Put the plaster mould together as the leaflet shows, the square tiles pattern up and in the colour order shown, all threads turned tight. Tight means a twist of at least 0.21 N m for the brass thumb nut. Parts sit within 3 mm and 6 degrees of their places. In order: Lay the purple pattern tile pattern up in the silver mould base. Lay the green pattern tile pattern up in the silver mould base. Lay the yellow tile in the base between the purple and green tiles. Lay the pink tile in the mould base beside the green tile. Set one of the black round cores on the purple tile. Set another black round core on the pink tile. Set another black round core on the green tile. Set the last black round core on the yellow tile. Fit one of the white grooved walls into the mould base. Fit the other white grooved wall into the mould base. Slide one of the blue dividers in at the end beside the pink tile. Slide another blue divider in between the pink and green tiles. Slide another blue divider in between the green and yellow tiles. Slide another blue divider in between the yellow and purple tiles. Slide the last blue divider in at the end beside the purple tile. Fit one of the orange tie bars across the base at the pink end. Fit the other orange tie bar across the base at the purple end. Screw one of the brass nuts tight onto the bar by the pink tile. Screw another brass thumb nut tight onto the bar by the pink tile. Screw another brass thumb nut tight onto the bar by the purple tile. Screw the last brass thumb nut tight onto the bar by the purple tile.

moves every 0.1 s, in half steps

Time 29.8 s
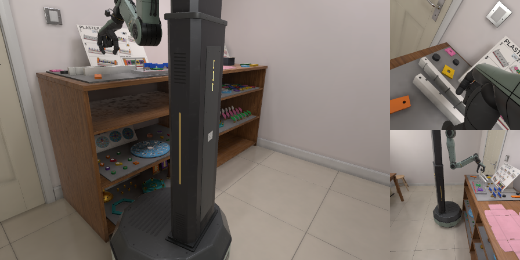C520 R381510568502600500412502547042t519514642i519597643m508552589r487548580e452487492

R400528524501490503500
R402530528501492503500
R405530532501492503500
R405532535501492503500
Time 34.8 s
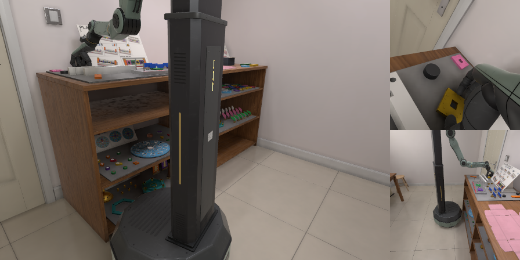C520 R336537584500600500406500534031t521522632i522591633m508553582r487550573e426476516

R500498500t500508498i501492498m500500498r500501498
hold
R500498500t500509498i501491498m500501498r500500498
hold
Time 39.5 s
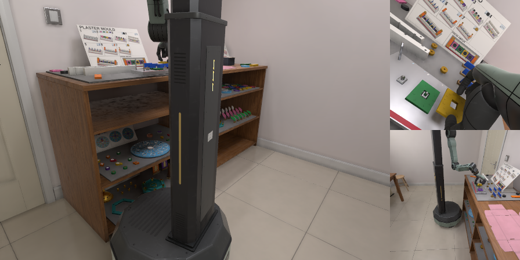C520 R453523613500600500429500571031t521522632i521591633m508554576r486552568e463483512

R500510500
R500518500
R500520500
R500518500
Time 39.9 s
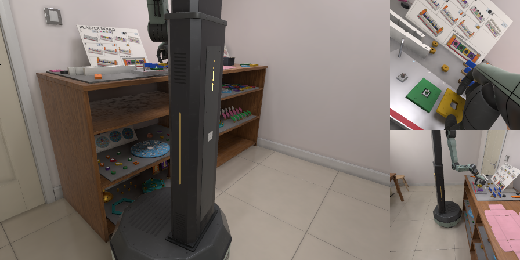C520 R453526613500600500429500571031t521522632i521591633m508554576r486552568e463483512

R500518500
R500518500
R500516500
R500514500
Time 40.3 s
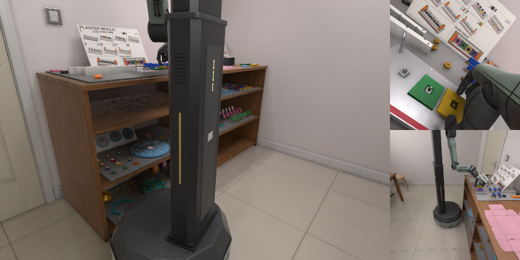C520 R453530613500600500429500571031t521522632i521591633m508554576r486552568e463483511

R500510500
R500508500
hold
hold
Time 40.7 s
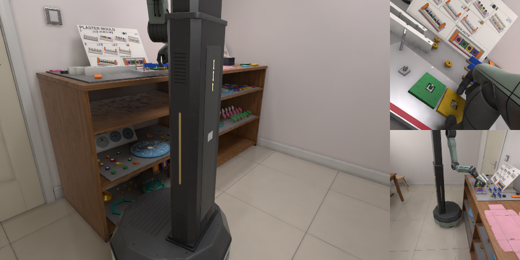C520 R453532613500600500429500571032t521522632i521591633m508554576r486552568e463483511

hold
R500498500t500506499i501494499
R500496500t500499500i500499500
R500494500t500499501i500501501
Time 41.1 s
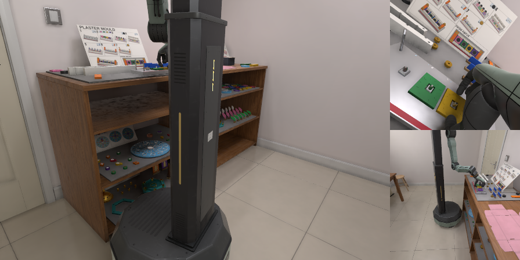C520 R453531613500600500429500571032t521521632i521590633m508554576r486552568e463483511

R500492500t499499502i500501502
R500488500t499498504i499502504m500500501r500499501
R498482499t498495509i498505508m500499506r500498505
R491464499t498496507i499504507m500498509r500499506
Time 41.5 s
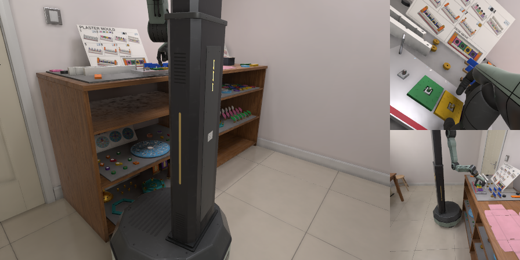C520 R452528613500600500429500571038t520517639i520595641m508553580r487550571e463483511

R479448497i499503504m500499509r500499507
R450446494500498500500m500500506r500499506
R421454488t501500500i500501501m500501504r500498505
R405462484t501498501r500499503
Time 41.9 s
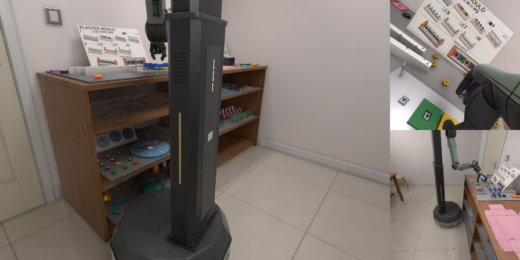C520 R439517611500600501429500570040t519516641i519597643m508552589r487548579e461483511

R402464484500498500500
R402464484t500499500
R402464484499498502500
R403464487
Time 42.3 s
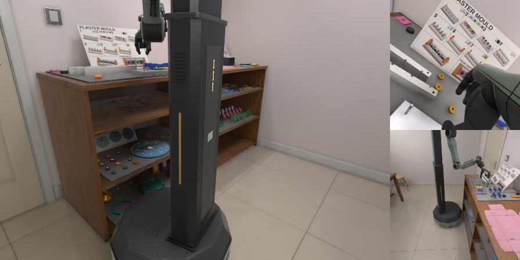C520 R418509608500600500428500569041t520515642i520598644m508553589r487548579e455483511

R403464487
R401464486
R402464484499498502500
R402464484
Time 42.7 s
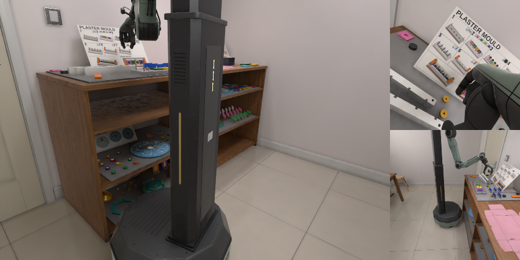C520 R396501605500600500427500569041t520515642i520598644m508553589r487548579e448482514

R402464484502498501500
R402464484
R402462484499498502500
R401464486499498502500
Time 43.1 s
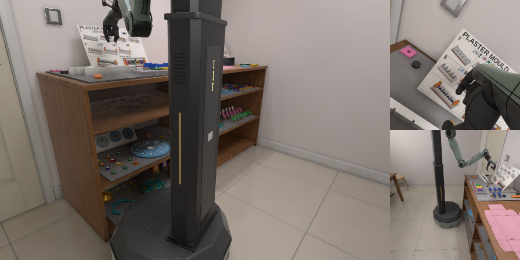C520 R374493602500600500427500568041t520515642i520598644m508553589r487548579e438478519

R401468486
R401474486500498500500
R400480485
R396486483501498503500
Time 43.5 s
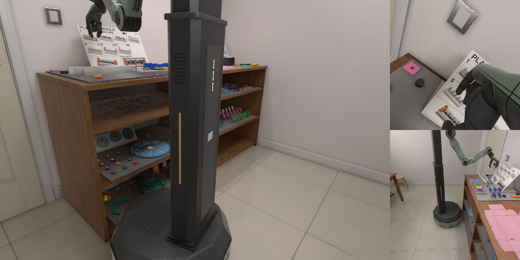C520 R351487598501600500426501567041t520515642i520598644m508553589r487548579e425473524

R396492483
R398502484502498501500
R397508486
R397512486
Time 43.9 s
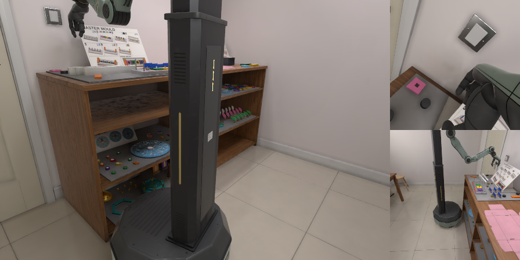C520 R328488595501600500425501566041t520515642i520598644m508553589r487548579e413466525

R400516485501498503500
R400524485
R401528486
R412528488
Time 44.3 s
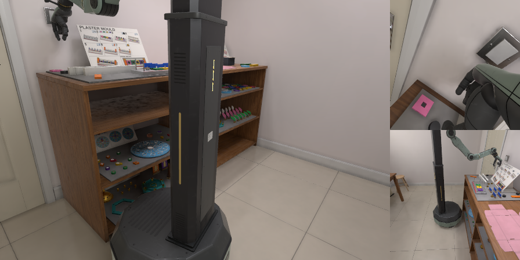C520 R306493592501600499425501566041t520515642i520598644m508553589r487548579e400457526

R425526489502498501500
R442522491
R459516494
R480508498
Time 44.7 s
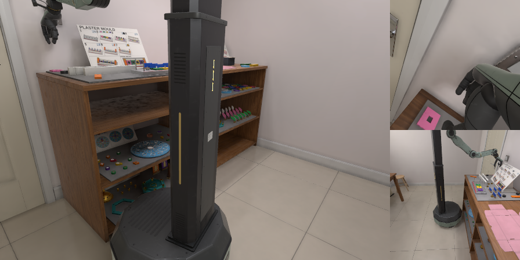C520 R294498590501600500424501565041t520515642i520598644m508553589r487548579e391449527

hold
R503502502501500503500
hold
hold
